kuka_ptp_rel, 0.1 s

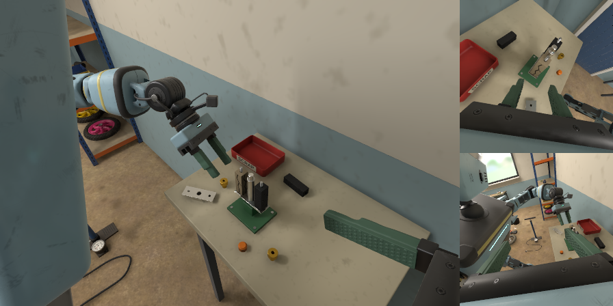R joints 88 33 -10 114 -55 89 -19, 389 -139 325, -20 94 -29, 98 21 0, 110. L joints 128 68 -93 118 -68 53 -12, 492 201 116, 23 -64 -74, -85 -50 17, 50. Torso joints 365. Base. Camera 303 -189 541, 37 65 -67, 84 -54 -7

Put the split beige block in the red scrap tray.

R: PTP_REL {A1 0.68, A2 -0.01, A3 -0.02, A4 -0.13, A5 0.14, A6 0.00, A7 0.32}
L: PTP_REL {A1 -3.76, A2 -0.63, A3 4.10, A4 -2.51, A5 4.41, A6 0.84, A7 -10.04}
SET_torso({t1 -2.9})
